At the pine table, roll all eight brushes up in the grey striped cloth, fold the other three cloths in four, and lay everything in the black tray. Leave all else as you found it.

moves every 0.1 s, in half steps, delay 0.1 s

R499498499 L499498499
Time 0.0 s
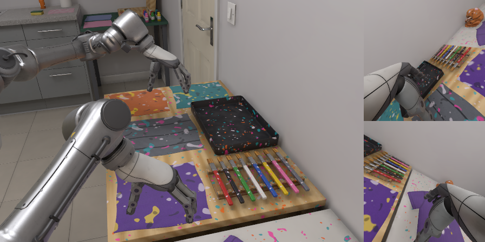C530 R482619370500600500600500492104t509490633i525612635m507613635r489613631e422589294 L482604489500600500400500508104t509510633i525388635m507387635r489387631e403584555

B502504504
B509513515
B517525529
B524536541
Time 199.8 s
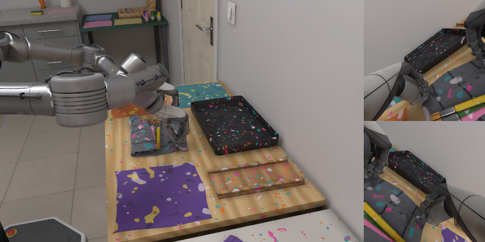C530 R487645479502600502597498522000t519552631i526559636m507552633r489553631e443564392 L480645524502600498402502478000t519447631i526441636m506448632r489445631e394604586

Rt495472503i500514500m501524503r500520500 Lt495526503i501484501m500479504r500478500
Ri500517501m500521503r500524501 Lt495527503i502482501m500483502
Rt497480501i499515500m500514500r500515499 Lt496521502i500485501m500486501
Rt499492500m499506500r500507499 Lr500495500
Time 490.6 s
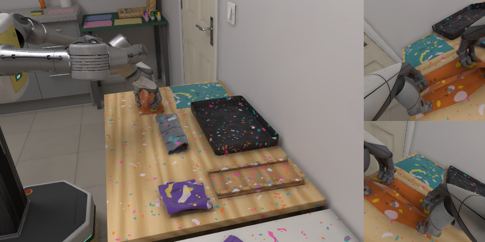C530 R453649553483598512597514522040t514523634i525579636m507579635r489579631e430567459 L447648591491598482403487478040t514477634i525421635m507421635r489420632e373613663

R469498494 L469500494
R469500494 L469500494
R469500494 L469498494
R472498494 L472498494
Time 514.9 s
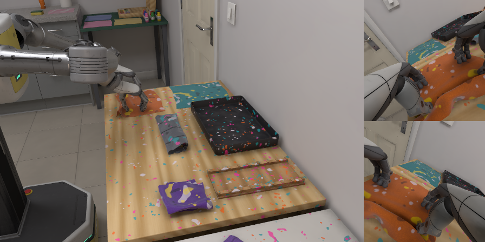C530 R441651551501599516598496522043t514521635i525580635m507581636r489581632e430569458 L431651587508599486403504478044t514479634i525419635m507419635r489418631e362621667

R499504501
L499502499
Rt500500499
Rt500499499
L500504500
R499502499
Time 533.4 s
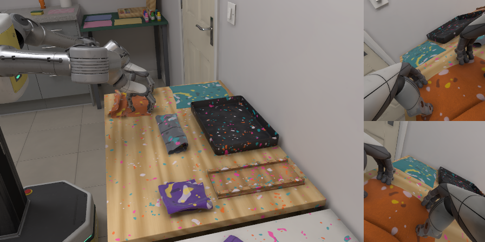C530 R448651551500599516599498511050t513518634i525584636m506583635r488584632e430570459 L445651588503599485401501489049t513482635i525416635m506416635r489416631e367617665

R496506498500500503500t500504500i500497500m500499500r500495500 L496506498500500503500t500496499r500505500
R493506498t501510499i500494499m500498500r500494500 L494506500t501489498i499505499m500502500r500506500
R492506500t501517497i499491498m500495499r500495500 L493506498t501482497i499509499m500505500
R492504500t502523495i499487498m500492499r500496500 L492506500500500500500t502478495i499512498m500507499r500503500
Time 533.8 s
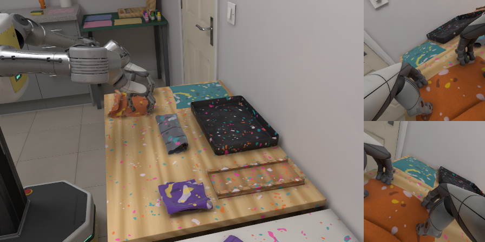C530 R448651550499599516599499511041t514524634i525579635m507583635r489580632e430570459 L445651588502599485401501489041t514475633i525420635m507417635r489421632e367617665

R490504498t501518495i499489498m500491499r500495500 L492506500t501482495i499511498m500508499r500503500
R500498500500500500500t500511497i500492499m500493500r500494500 L500498500t498511502i501497501m500500501r500500499
Rt499506499i500494499m500493500r500493500 Lt497512504i501495502r500501500
Rt499504499i500495499r500494500 Lt498503502i501500501m500499501r500503500
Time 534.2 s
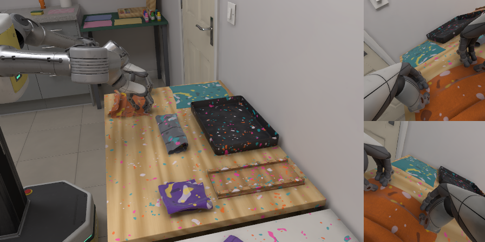C530 R447651550499599515599499511011t518543629i524567633m507574634r489575631e430570459 L444651588503599485401501489016t517460630i524430634m507424634r489423631e367617665

Rt499505499i500495499m500495499r500495500 Lt501485496i499509498m500503499r500505500
Rt499505499i500496499m500495499r500495500 Lt502479494i499512497m500505499
Rt496480506i501512504m500505502r500506500 Lt498512502i500493501m500500501r500497500
Rt496477505i501515503m500510502r500511500 Li501489502r500495500
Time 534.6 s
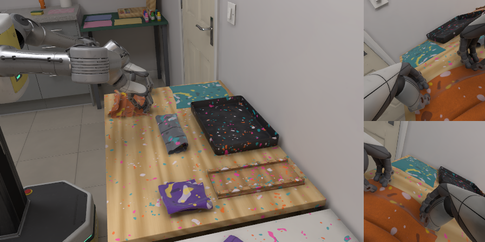C530 R448651551499599515599499511000t519548629i524561632m507567633r489568631e430570459 L445651588502599485401501489011t518457630i524434633m507425634r489427631e367617665

Rt496478504i501514502r500513499
Rm500507501r500507500 Lm500497501
Rm500505501r500501500
hold
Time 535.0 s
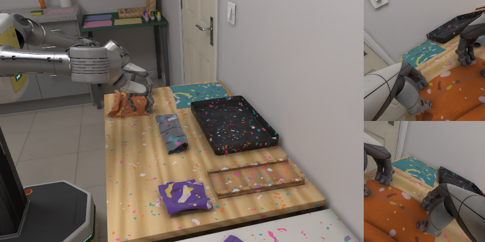C530 R448651551499599515599499511035t514525634i525577635m507576635r489580631e430570459 L444651588502599485401501489035t514475634i525423635m507424635r489422631e367617665

Rr500498500 Lm500497501
hold
Ri500501500m499503501 Lt500501500i500499500r500499500
R499502499 Lm499497501
R499504499 L499502499
hold
R499504499500500500500 Lm500497500
hold
R499504499500500500500t500501500m500501501r500499500 L499502499499498499500t500499500i500501500m500499500r500501500
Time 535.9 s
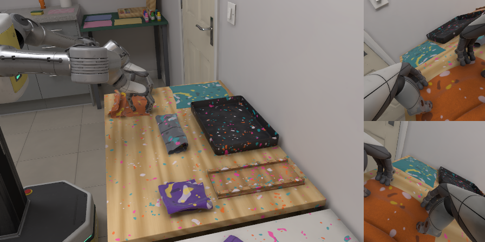C530 R448651551500599516599498511039t514523634i525578635m506578635r489578631e430570459 L444651588503599485401501489038t514476634i525422635m506422635r489421631e367617665

R497504500t500503499r500497500 Lt500496500m500500501r500504500
R496504498t500504499i500499500m501500500r500495500 L497502500t500495499i500502499m500501500r500505500
R493504498 L496502498i500502500
R493504498500500500500t500502500r500498500 Lt500497499m500502500r500503500
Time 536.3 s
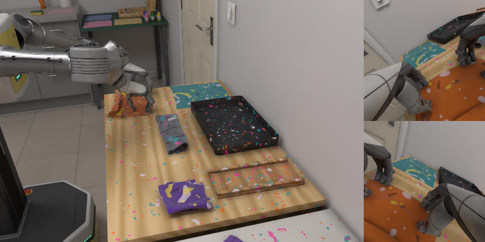C530 R448651551500599516599498511036t515526633i525578635m506578635r489576631e430570459 L444651588504599484401502488035t515474634i525423635m506422635r489425631e367618665

L493502498
R494504500i500499500
R493504498t500501500m499499501 L494502500
R493504498r500499500 L496504498501500499500t500499500i500501500
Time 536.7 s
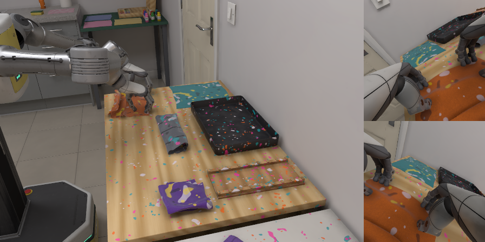C530 R447651551501599515599497511033t515528633i525577635m507578634r489574631e430570459 L444651588504599484401502488031t515471633i525424635m506424634r489427631e366618665

R494504500 L496504498
R494506500i500499500 L494502500r500501500
R493506498503500500500 L494502500m500501501
L496504498t500499500
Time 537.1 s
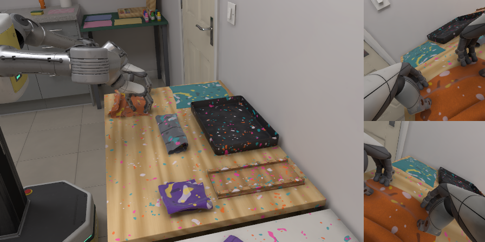C530 R447651551501599515599497511032t515528633i525576635m506577635r489573631e430570459 L443651588505599485401503488029t515470633i525425635m506424634r489428631e366618665

R493504498t500501500m500499500r500499500 L494504497i500501500r500501500
R493504498499500501500
R492506500 L494504500m500501500
Ri500499500 L493504498r500501500
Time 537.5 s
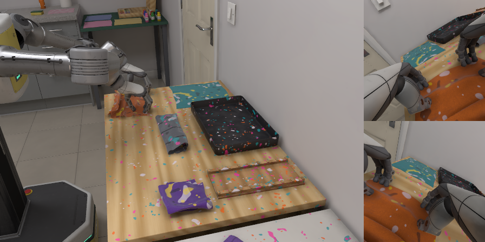C530 R446651550502599516599496511030t515530633i525575635m506577634r489572631e430570459 L443651588505599485401503488028t515469633i525426635m506424635r489429631e366619665

R493504498m500499501
R493504498r500499500 L494504497
R493506498500500500500 L493504498500502500500
R493506498t499500500m500498500
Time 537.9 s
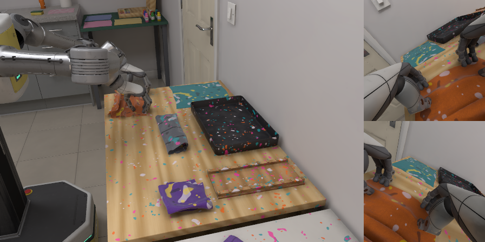C530 R445651550502599516599496511029t515530633i525574635m506577634r489572631e430570459 L442651588505599485401503488027t515469633i525426635m506425634r489430631e365619665

hold
Li500501500
Ri500499500r500499500
Lm500501501
Rt499501500 Lt500499500i500501500
R496504498t500505499i499497499m500498500 L496504498t500497500i500502500m500502501
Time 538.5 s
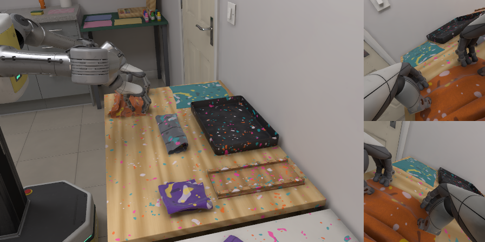C530 R445651550502599516599496511027t516531633i525574635m506575634r489571631e430571459 L442651588505599485401504489025t516468633i525427635m506425634r489430631e365619666

R494504500t500507499i499496499m500497500 L493504498t500496499i500502499m500502500r500501500
R493506498t500506499 L493504498t500493499i499504499m500503500
Rt500504499i500497500m500497500r500499500 L493504498499498499500t500494499m500503500r500502500
R493504498t499503499r500498500 L493504498t500495499i500503500
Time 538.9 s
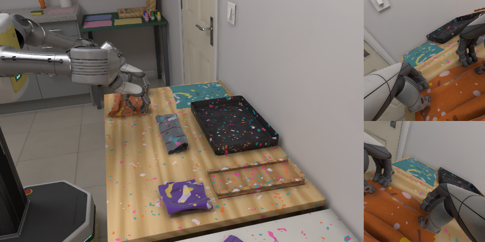C530 R444651550502599516599496511018t517537632i524570634m506573634r489571631e430571459 L441651588506599485401504489018t516463632i524430634m506428634r489431631e365619666

R492504500t499502500i500498500m500498501 L493504498t499497499i500503499m500503500r500502500
R492506500t499502500i500498500m500498501r500498500 Lt499497499
R493506498501500499500t499502500i500498500r500498500 L493504498t499498500i500502500
R493506498t499502500i500498500m500498501r500498500 Lt499498500r500501500
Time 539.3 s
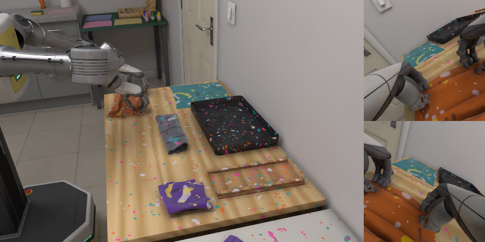C530 R444651550503599516599495511013t517540632i524567634m507570634r489569631e430571459 L440651588507599485401505488010t517459631i524434633m506431634r489433631e364620666

R490504498t499503500i500498500r500497500 L493504498t499499500m500501501
Rt499503499m500498500 L493504498t499498500i500502500m500502501r500502500
R493506498t499503499i500498499m500498500r500497500 L493504498t499498500
R493506498t499502499i500498499m500497500 L493504498500500500500t499498500m500502501r500502500
